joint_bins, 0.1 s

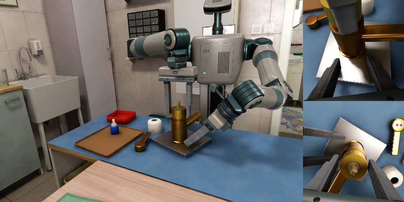R joints 98 19 -89 70 -84 96 60, 717 -103 131, 0 0 -100, -14 -99 0, 65. L joints 66 5 -40 52 -98 93 -69, 730 -53 32, -17 -67 -73, -97 25 0, 57. Torso joints 601. Base. Camera 1423 53 400, -90 -33 -30, -33 94 -6

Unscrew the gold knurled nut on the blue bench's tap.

129 128 127 128 129 127 169 129 128 128 128 128 128 128 128 115 128 128 128 128
